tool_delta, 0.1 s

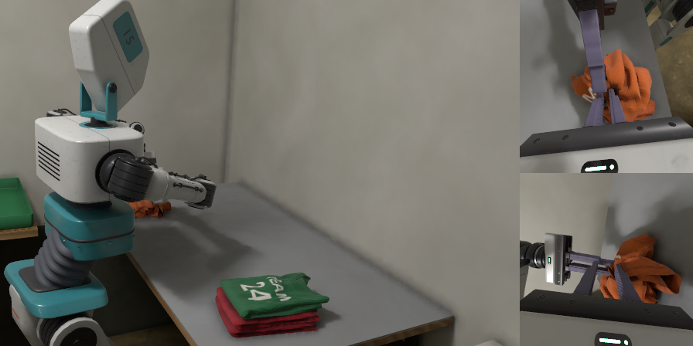R -387 644 1967, -43 40 81, 21 92 -34, 40. L -406 670 1986, 23 89 -40, -87 1 -49, 13. Base. Camera 725, 2 27 96, 100 -8 0

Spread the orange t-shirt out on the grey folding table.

R500500500 L502500501500505500500
